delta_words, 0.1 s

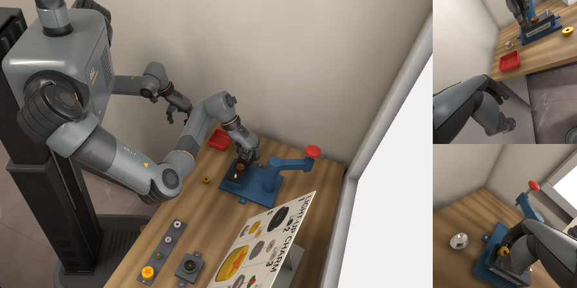R 155 856 796, 0 100 0, 88 0 -48, 17, tips 17 30 123, 25 63 124, 6 64 124, -13 40 65. L -90 888 995, -10 99 -1, -99 -11 -7, 40, tips 17 -18 123, 26 -75 124, 6 -75 125, -13 -40 67. Base. Camera 932, 5 71 70, 100 -6 0

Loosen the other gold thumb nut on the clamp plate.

R near 1 ccw 30 close 15t502521493i499489497m500489496r500500497 L near 1 tipaway 0 open 1t500500500i500500500r500500499 B500500500
